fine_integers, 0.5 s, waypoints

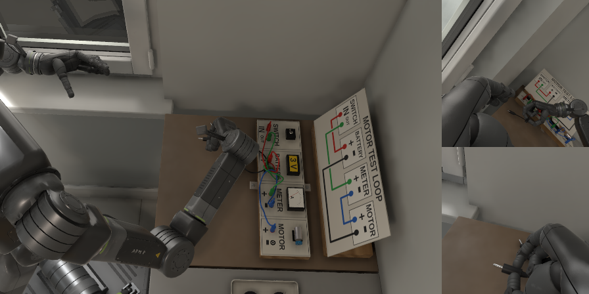R 494 -119 37, -25 33 -91, 79 61 0, 0, tips 18 35 106, 19 55 108, 7 43 67, -10 40 60, -21 40 54. L 310 166 190, 7 -99 -15, -100 -7 -6, 96, tips 15 12 123, 21 -106 124, 4 -106 125, -13 -107 122, -28 -104 102. Base. Camera -5 -613 1202, 38 34 -86, 73 -68 6
49400,-11877,3666,-12169,-24633,-2670,0,1767,3468,10617,1876,5547,10800,680,4343,6736,-1005,3972,6028,-2110,4000,5413,30953,16568,19024,13467,-13281,12279,9600,1501,1202,12307,2110,-10568,12423,399,-10622,12529,-1255,-10689,12155,-2815,-10438,10222,0,0,0

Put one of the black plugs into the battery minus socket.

50668,-16987,8197,-11888,-30494,801,0,1846,4662,10026,2093,4341,10109,682,4445,6337,-996,4138,5652,-2140,4102,5141,30949,16587,19014,13468,-13277,12281,9600,1499,1198,12309,2112,-10565,12424,399,-10619,12530,-1256,-10691,12154,-2816,-10436,10223,-5,-6,0
